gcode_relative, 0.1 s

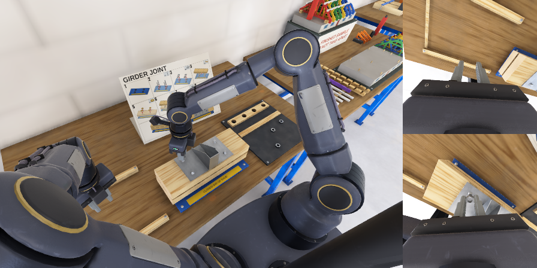R 433 44 132, 0 0 -100, 71 -70 0, 18. L 376 326 171, 0 0 -100, 35 -94 0, 29. Base. Camera 33 234 760, 54 -36 -76, -52 -85 3

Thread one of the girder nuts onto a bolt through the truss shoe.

T1 G91 G1 X0.0 Y0.0 Z-4.0 A0.0 B0.0 C0.0 S0.0
